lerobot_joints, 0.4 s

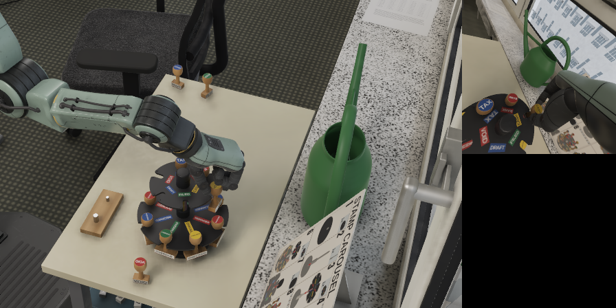R joints 1 23 86 26 -82 -44, 683 91 927, 0 0 -100, 70 72 0, 10, tips 20 35 148, 21 75 150, 8 54 76, -13 52 67. Torso joints 725. Camera 1156 -827 2032, -31 64 -70, 88 47 4
{"j1.pos": 1.2, "j2.pos": 23.3, "j3.pos": 85.7, "j4.pos": 26.4, "j5.pos": -82.5, "j6.pos": -44.3, "grip.pos": 9, "thumb_x.pos": 19.9, "thumb_y.pos": 34.8, "thumb_z.pos": 148.4, "index_x.pos": 20.8, "index_y.pos": 74.6, "index_z.pos": 150.3, "middle_x.pos": 8.5, "middle_y.pos": 53.7, "middle_z.pos": 75.9, "ring_x.pos": -13.3, "ring_y.pos": 52.0, "ring_z.pos": 67.4, "t1.pos": 724.7}

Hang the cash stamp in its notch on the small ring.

{"j1.pos": 1.6, "j2.pos": 20.3, "j3.pos": 89.6, "j4.pos": 26.5, "j5.pos": -83.5, "j6.pos": -44.1, "grip.pos": 0, "thumb_x.pos": 20.7, "thumb_y.pos": 44.4, "thumb_z.pos": 146.3, "index_x.pos": 22.1, "index_y.pos": 64.1, "index_z.pos": 147.5, "middle_x.pos": 8.4, "middle_y.pos": 53.2, "middle_z.pos": 76.6, "ring_x.pos": -13.3, "ring_y.pos": 52.1, "ring_z.pos": 67.4, "t1.pos": 724.7}
